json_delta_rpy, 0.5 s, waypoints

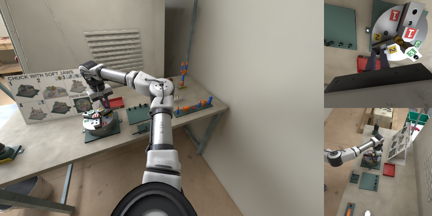R 788 235 123, 2 1 -100, -58 81 -1, 12. Base. Camera 253 -13 547, 73 -12 -67, -16 -99 0

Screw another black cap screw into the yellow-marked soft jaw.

{"arm": {"position": {"x": -1.0, "y": -1.0, "z": -0.1}, "rotation": {"roll": 0.1, "pitch": 0.6, "yaw": -67.6}, "grip": 0.00}, "base": {"forward": -0.1, "left": 0.2, "turn_left": 0.0}}
